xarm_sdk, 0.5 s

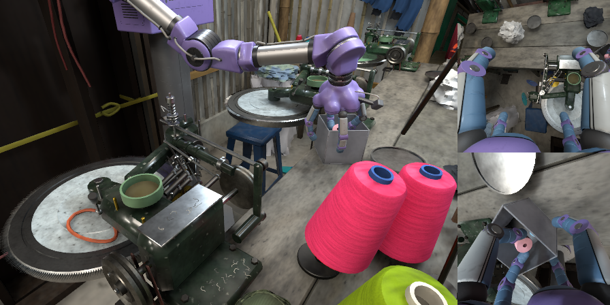R 709 -22 849, 1 26 -96, -86 -49 -15, 78, tips 0 -33 178, 65 0 185, 0 65 185, -32 5 177. L 474 416 1282, 54 20 -82, 62 -75 23, 195, tips 0 110 179, 110 0 179, 0 -110 179, -110 0 179. Camera 895 -852 1260, -50 70 -52, 82 57 -3
right.set_servo_cartesian([709.0, -22.2, 849.0, -171.3, 12.7, -58.1])
right.set_gripper_position(338)
right.move_thumb(0.0, -32.8, 177.5)
right.move_index(64.6, 0.0, 185.0)
right.move_middle(0.0, 64.5, 184.9)
right.move_ring(-32.4, 5.1, 177.0)
left.set_servo_cartesian([473.7, 416.4, 1282.4, 164.4, -31.8, 48.0])
left.set_gripper_position(850)
left.move_thumb(0.0, 109.8, 178.8)
left.move_index(109.9, 0.0, 178.8)
left.move_middle(0.0, -109.9, 178.8)
left.move_ring(-109.9, 0.0, 178.8)

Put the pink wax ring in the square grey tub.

right.set_servo_cartesian([706.9, -21.0, 819.2, -171.1, 12.6, -58.2])
right.set_gripper_position(272)
right.move_thumb(0.0, -23.9, 173.6)
right.move_index(65.0, 0.0, 185.0)
right.move_middle(0.0, 64.9, 184.9)
right.move_ring(-22.0, -4.8, 172.9)
